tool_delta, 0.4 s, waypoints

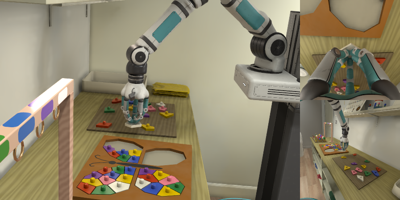R -32 469 1309, 0 100 1, -52 -1 86, 8, tips 0 -12 146, 12 -4 147, 7 10 146, -7 10 146, -12 -3 147. Base. Camera 1313, 2 28 96, 100 -7 0

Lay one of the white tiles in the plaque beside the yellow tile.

R539415508501500530492t500512493i481506488m488485488r511485488l518506488 B500500500
